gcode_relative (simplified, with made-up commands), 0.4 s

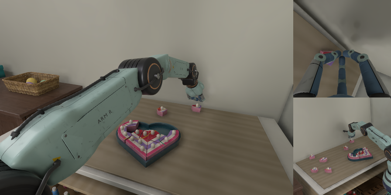R -1 -873 77, -9 -67 -74, -82 -37 43, 6, tips 0 -11 146, 9 5 147, -9 5 147. Base. Camera -280 -14 452, 55 -73 -40, -79 -61 2

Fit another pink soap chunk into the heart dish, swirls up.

G91 G1 X0.5 Y-1.8 Z-16.7 A0.3 B0.2 C-0.5 S6.0
